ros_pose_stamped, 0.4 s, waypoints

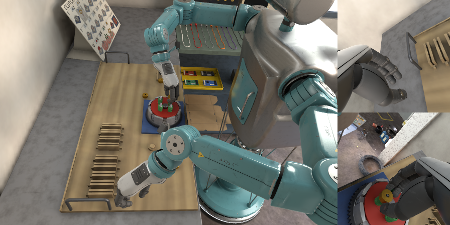R 432 24 963, -2 -1 -100, -36 93 0, 23, tips 15 26 125, 24 65 126, 6 63 124. L 538 419 970, 0 0 -100, -91 -42 0, 21, tips 15 -29 125, 23 -64 126, 7 -65 126. Base. Camera 508 676 1552, -8 -69 -72, -100 4 8
right_pose: {position: {x: 0.4316, y: 0.0241, z: 0.9632}, orientation: {x: 0.182, y: -0.983, z: 0.004, w: 0.012}}
right_gripper: {position: 0.0228}
right_thumb: {thumb_x: 0.0150, thumb_y: 0.0264, thumb_z: 0.1246}
right_index: {index_x: 0.0238, index_y: 0.0655, index_z: 0.1261}
right_middle: {middle_x: 0.0062, middle_y: 0.0629, middle_z: 0.1241}
left_pose: {position: {x: 0.5380, y: 0.4186, z: 0.9697}, orientation: {x: -0.842, y: 0.540, z: 0.002, w: 0.001}}
left_gripper: {position: 0.0208}
left_thumb: {thumb_x: 0.0151, thumb_y: -0.0287, thumb_z: 0.1248}
left_index: {index_x: 0.0234, index_y: -0.0644, index_z: 0.1258}
left_middle: {middle_x: 0.0069, middle_y: -0.0647, middle_z: 0.1256}
base: {forward: 0.0000, left: 0.0000, turn_left: 0.000}

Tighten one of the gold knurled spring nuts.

right_pose: {position: {x: 0.4294, y: 0.0229, z: 0.9607}, orientation: {x: -0.022, y: -1.000, z: 0.015, w: 0.010}}
right_gripper: {position: 0.0028}
right_thumb: {thumb_x: 0.0159, thumb_y: 0.0419, thumb_z: 0.1205}
right_index: {index_x: 0.0227, index_y: 0.0569, index_z: 0.1236}
right_middle: {middle_x: 0.0065, middle_y: 0.0585, middle_z: 0.1235}
left_pose: {position: {x: 0.5373, y: 0.4184, z: 0.9703}, orientation: {x: -0.842, y: 0.540, z: 0.002, w: 0.001}}
left_gripper: {position: 0.0212}
left_thumb: {thumb_x: 0.0151, thumb_y: -0.0289, thumb_z: 0.1248}
left_middle: {middle_x: 0.0069, middle_y: -0.0639, middle_z: 0.1255}
base: {forward: -0.0001, left: 0.0000, turn_left: 0.000}
